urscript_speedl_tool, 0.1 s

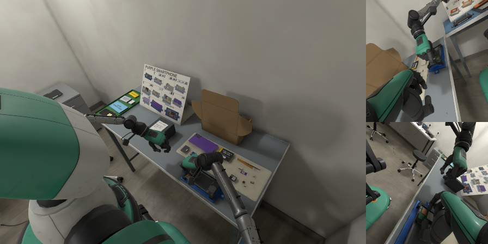R -63 727 424, -2 100 0, -76 -2 65, 16, tips 17 25 107, 17 67 108, 6 45 62, -10 42 56, -22 42 51. L -197 688 539, 12 99 -4, -95 13 28, 8, tips 17 -31 106, 18 -63 107, 6 -44 74, -10 -40 66, -21 -39 60. Base. Camera 760, -9 67 73, 99 14 0

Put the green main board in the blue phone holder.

speedl(in_tool([0.000, 0.000, 0.000, 0.00, 0.00, 0.00]), a=5) # right
rq_move(253) # right
set_thumb([0.000, 0.000, 0.000]) # right
set_index([0.000, 0.000, 0.000]) # right
set_middle([0.000, 0.000, 0.000]) # right
set_ring([0.000, 0.000, 0.000]) # right
set_little([0.000, 0.000, 0.000]) # right
speedl(in_tool([0.000, 0.000, 0.000, 0.00, 0.00, 0.00]), a=5) # left
rq_move(233) # left
set_thumb([0.000, 0.000, 0.000]) # left
set_index([0.000, 0.000, 0.000]) # left
set_middle([0.000, 0.000, 0.000]) # left
set_ring([0.000, 0.000, 0.000]) # left
set_little([0.000, 0.000, 0.000]) # left
set_base([0.000, 0.000, 0.00])
